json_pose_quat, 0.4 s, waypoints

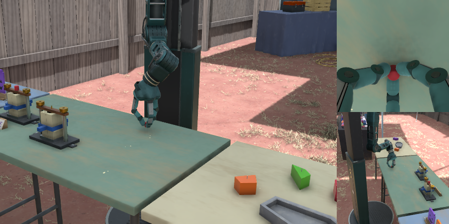R 278 37 34, 1 0 -100, -15 99 0, 11, tips 0 -13 152, 12 7 152, -13 7 152. Base. Camera 1579 559 555, -90 -30 -32, -33 95 2
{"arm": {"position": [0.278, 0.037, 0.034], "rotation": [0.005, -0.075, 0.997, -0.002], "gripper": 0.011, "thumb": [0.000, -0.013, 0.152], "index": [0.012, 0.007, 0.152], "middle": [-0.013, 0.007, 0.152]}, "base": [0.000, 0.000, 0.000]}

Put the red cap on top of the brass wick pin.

{"arm": {"position": [0.357, -0.065, 0.115], "rotation": [0.167, 0.062, 0.984, -0.030], "gripper": 0.000, "thumb": [0.000, -0.003, 0.146], "index": [-0.001, 0.000, 0.145], "middle": [0.000, 0.000, 0.144]}}
